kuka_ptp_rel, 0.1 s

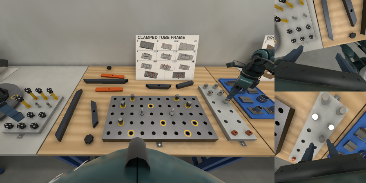R joints 81 65 -85 70 -92 86 -40, 499 -494 944, 0 1 -100, 70 -71 -1, 42. L joints 92 94 -79 119 -84 101 0, 320 431 1054, 0 0 -100, -44 -90 0, 110. Torso joints 422. Base. Head 0 45. Camera 111 0 1352, 71 0 -71, 0 -100 0

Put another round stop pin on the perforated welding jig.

R: PTP_REL {A1 -0.56, A2 -0.31, A3 -0.11, A4 -0.68, A5 0.01, A6 -0.68, A7 -0.36}
